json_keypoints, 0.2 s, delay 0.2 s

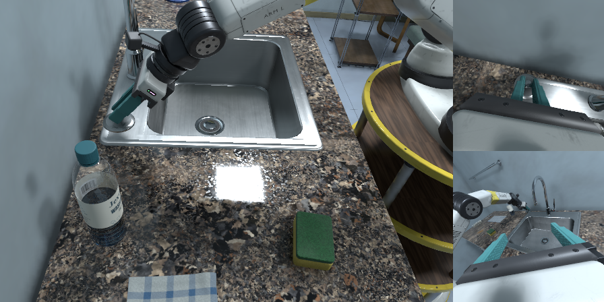R 381 -268 1216, 76 56 -33, 56 -82 -9, 110. L 919 137 977, 65 -2 -76, -2 -100 0, 19. Camera 750 747 1486, -8 -70 -71, -100 4 8
{"right": {"points": [289.1, -335.0, 1255.4, 344.1, -214.9, 1221.2, 417.1, -321.8, 1210.0]}, "left": {"points": [840.5, 138.6, 1068.4, 918.2, 117.2, 977.4, 919.0, 156.3, 977.3]}}

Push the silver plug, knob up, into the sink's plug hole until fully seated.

{"right": {"points": [288.8, -335.1, 1255.4, 343.8, -215.0, 1221.2, 416.9, -322.0, 1210.1]}, "left": {"points": [776.7, 100.3, 1069.0, 849.4, 71.6, 977.4, 854.3, 91.0, 977.4]}}
